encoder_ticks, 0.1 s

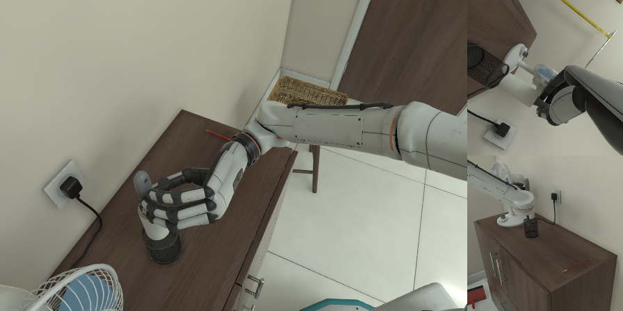R joints -22 22 104 -64 -104 -3, 484 476 243, 26 96 -10, -97 25 -8, 16, tips 22 47 176, 30 85 178, 6 84 178, -17 84 173, -39 82 155. Torso joints 460. Camera 150 459 797, 56 -24 -80, -35 -93 3
1795,2296,3231,1324,869,2010,16,22,47,176,30,85,178,6,84,178,-17,84,173,-39,82,155,460

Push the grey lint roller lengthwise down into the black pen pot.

1792,2310,3232,1310,885,1990,1,20,73,167,29,67,172,7,75,175,-17,80,172,-39,81,155,460
